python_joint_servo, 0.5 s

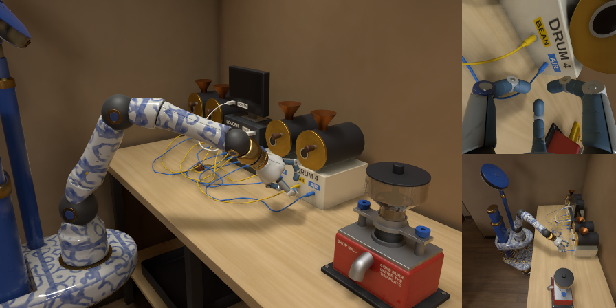R joints 44 22 6 89 39 30 -7, 611 -340 86, 74 -14 -66, 29 -82 49, 30, tips 0 -23 132, 20 11 133, -20 11 132. Torso joints 277. Base. Camera -170 -1165 599, 52 78 -34, 83 -56 -1
arm.servo_j([0.772, 0.390, 0.105, 1.549, 0.686, 0.531, -0.128])
arm.gripper.move(0.030)
arm.move_thumb(0.000, -0.023, 0.132)
arm.move_index(0.020, 0.011, 0.133)
arm.move_middle(-0.020, 0.011, 0.132)
torso.move(0.277)
base.move(0.000, 0.000, 0.000)

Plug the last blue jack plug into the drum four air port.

arm.servo_j([0.877, 0.198, 0.090, 1.686, 0.730, 0.657, -0.202])
arm.move_index(0.019, 0.012, 0.133)
